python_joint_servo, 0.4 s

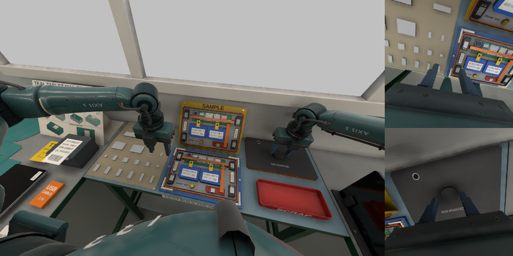R joints 88 44 -107 83 -93 68 -139, 537 -264 793, 9 0 -100, 1 -100 0, 52. L joints 89 53 -95 121 -94 85 -112, 385 191 872, 1 -1 -100, 0 -100 1, 50. Torso joints 335. Base. Head 12 43. Camera 110 17 1267, 71 15 -69, 21 -98 0
right.servo_j([1.530, 0.765, -1.864, 1.455, -1.629, 1.182, -2.434])
right.gripper.move(0.052)
left.servo_j([1.558, 0.918, -1.659, 2.108, -1.633, 1.480, -1.950])
left.gripper.move(0.050)
torso.move(0.335)
base.move(0.000, 0.000, 0.000)
head.move(0.209, 0.758)

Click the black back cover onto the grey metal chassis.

right.servo_j([1.527, 0.766, -1.863, 1.456, -1.632, 1.176, -2.433])
left.servo_j([1.572, 1.107, -1.641, 2.153, -1.611, 1.508, -2.096])
